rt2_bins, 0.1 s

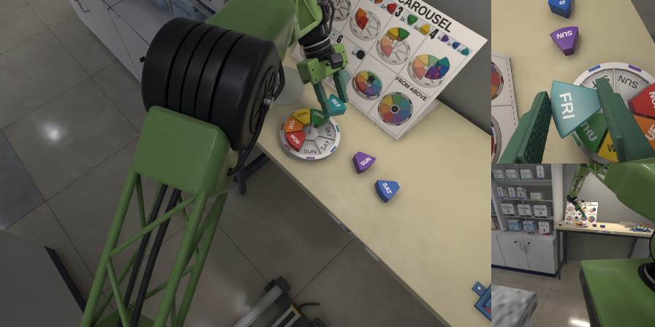R 994 23 918, -27 -61 -75, -93 38 3, 47. Base. Camera 469 -68 1596, 36 26 -90, 53 -84 -3

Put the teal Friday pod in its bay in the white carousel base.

0 131 133 127 127 127 105 155 128 128 128
